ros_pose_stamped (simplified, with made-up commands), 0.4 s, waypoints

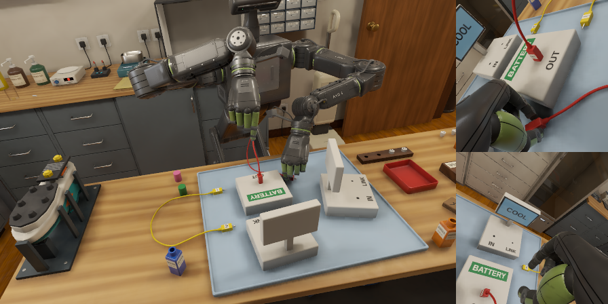R 488 -196 239, 0 1 -100, 93 -37 0, 17, tips 15 24 124, 15 69 126, 7 43 74, -10 40 66, -22 39 60. L 464 -68 23, 0 -1 -100, -71 70 0, 1, tips 15 -34 124, 17 -56 126, 6 -44 66, -10 -41 58, -21 -40 53. Base. Camera 1064 -431 612, -79 22 -57, 33 94 -9
right_pose: {position: {x: 0.4885, y: -0.1959, z: 0.2389}, orientation: {x: -0.827, y: -0.563, z: -0.002, w: 0.003}}
right_gripper: {position: 0.0166}
right_thumb: {thumb_x: 0.0146, thumb_y: 0.0243, thumb_z: 0.1240}
right_index: {index_x: 0.0149, index_y: 0.0689, index_z: 0.1257}
right_middle: {middle_x: 0.0067, middle_y: 0.0429, middle_z: 0.0738}
right_ring: {ring_x: -0.0103, ring_y: 0.0400, ring_z: 0.0658}
right_little: {little_x: -0.0218, little_y: 0.0386, little_z: 0.0600}
left_pose: {position: {x: 0.4641, y: -0.0684, z: 0.0234}, orientation: {x: 0.384, y: -0.923, z: 0.003, w: 0.002}}
left_gripper: {position: 0.0009}
left_thumb: {thumb_x: 0.0152, thumb_y: -0.0343, thumb_z: 0.1242}
left_index: {index_x: 0.0174, index_y: -0.0564, index_z: 0.1262}
left_middle: {middle_x: 0.0062, middle_y: -0.0440, middle_z: 0.0655}
left_ring: {ring_x: -0.0097, ring_y: -0.0408, ring_z: 0.0580}
left_little: {little_x: -0.0213, little_y: -0.0397, little_z: 0.0529}
base: {forward: 0.0000, left: 0.0000, turn_left: 0.000}

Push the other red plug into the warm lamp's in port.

right_pose: {position: {x: 0.4885, y: -0.1965, z: 0.2387}, orientation: {x: -0.826, y: -0.564, z: -0.003, w: 0.005}}
right_gripper: {position: 0.0165}
right_thumb: {thumb_x: 0.0148, thumb_y: 0.0241, thumb_z: 0.1240}
right_index: {index_x: 0.0148, index_y: 0.0686, index_z: 0.1256}
right_middle: {middle_x: 0.0066, middle_y: 0.0431, middle_z: 0.0734}
right_ring: {ring_x: -0.0103, ring_y: 0.0400, ring_z: 0.0656}
right_little: {little_x: -0.0215, little_y: 0.0386, little_z: 0.0600}
left_pose: {position: {x: 0.4578, y: -0.0509, z: 0.0402}, orientation: {x: 0.384, y: -0.923, z: 0.002, w: 0.003}}
left_gripper: {position: 0.0000}
left_thumb: {thumb_x: 0.0173, thumb_y: -0.0525, thumb_z: 0.1183}
left_index: {index_x: 0.0191, index_y: -0.0386, index_z: 0.1182}
left_middle: {middle_x: 0.0062, middle_y: -0.0450, middle_z: 0.0632}
left_ring: {ring_x: -0.0102, ring_y: -0.0421, ring_z: 0.0564}
left_little: {little_x: -0.0215, little_y: -0.0412, little_z: 0.0513}
base: {forward: -0.0005, left: 0.0007, turn_left: 0.000}
